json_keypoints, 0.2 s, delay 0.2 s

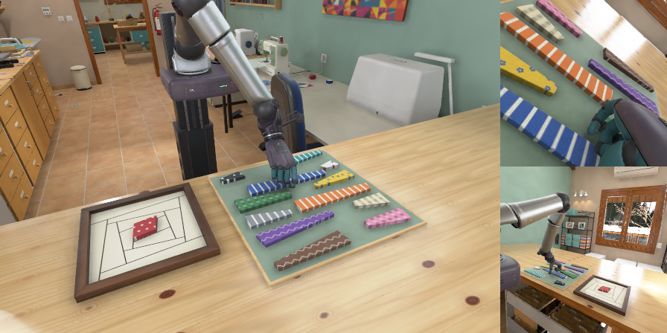R 554 141 13, 0 0 -100, 100 -4 0, 30, tips 16 16 107, 16 78 108, 6 44 74, -10 41 66, -22 39 60. Base. Camera 1229 -241 536, -80 32 -51, 38 92 -3
{"arm": {"points": [554.0, 140.6, 133.0, 529.2, 141.7, 13.0, 578.7, 139.7, 12.9], "thumb": [15.9, 16.1, 106.9], "index": [15.9, 77.6, 107.5], "middle": [6.0, 43.8, 74.2], "ring": [-9.7, 40.5, 66.1], "little": [-21.7, 39.0, 59.5]}, "base": [0.0, 0.0, 0.000]}

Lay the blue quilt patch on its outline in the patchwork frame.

{"arm": {"points": [553.9, 140.7, 133.3, 534.1, 141.5, 13.3, 573.7, 140.0, 13.3], "thumb": [17.0, 22.6, 106.3], "index": [17.4, 68.8, 107.6], "middle": [6.0, 43.8, 74.3], "ring": [-9.7, 40.5, 66.2], "little": [-21.4, 39.0, 58.9]}, "base": [0.0, -0.1, 0.000]}
